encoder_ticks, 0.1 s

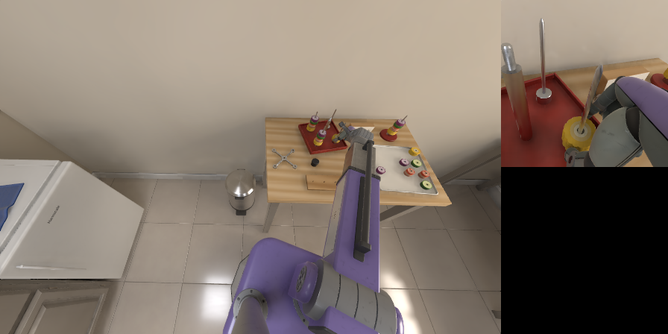R joints 5 79 132 13 -36 21, 794 -7 60, 19 40 -90, 91 -42 0, 21, tips 15 19 122, 15 79 123, 7 33 76, -8 29 69, -17 31 61. Torso joints 706. Base. Camera 20 196 810, 49 19 -85, 36 -93 0
2106,2952,132,2191,1636,2291,21,15,19,122,15,79,123,7,33,76,-8,29,69,-17,31,61,706,0,0,2048

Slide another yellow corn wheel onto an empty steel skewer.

2114,2970,127,2195,1617,2284,23,15,18,122,15,80,123,7,33,76,-8,29,68,-16,31,61,706,0,0,2048
